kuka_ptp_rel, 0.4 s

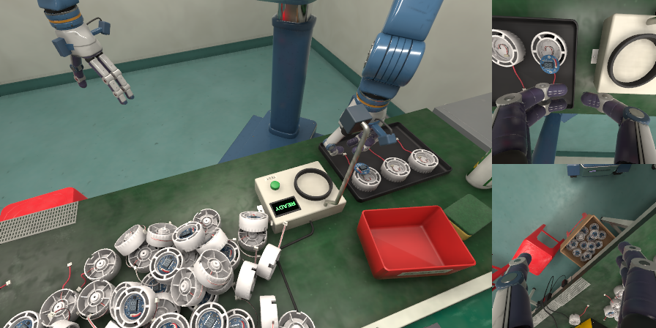R joints 125 0 67 0 -57 -90, 659 -225 191, 0 0 -100, 0 100 0, 126, tips 0 -75 146, 12 74 147, -12 74 147. L joints 129 26 96 -22 -37 133, 515 350 87, -8 -8 -99, 70 -72 0, 18, tips 0 18 130, 12 -17 131, -12 -17 131. Torso joints 709. Camera 987 343 527, -58 -32 -75, -45 89 -4

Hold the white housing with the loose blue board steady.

R: PTP_REL {A1 -0.17, A2 -0.46, A3 0.07, A4 1.09, A5 -0.62, A6 0.54}
R: GRIP(116.2)
R: SET_thumb({thumb_x 0.0, thumb_y 9.5, thumb_z 0.0})
R: SET_index({index_x 0.0, index_y -10.0, index_z 0.0})
R: SET_middle({middle_x 0.0, middle_y -10.0, middle_z 0.0})
L: PTP_REL {A1 -0.53, A2 0.92, A3 0.86, A4 1.97, A5 1.23, A6 -2.44}
L: GRIP(18.1)
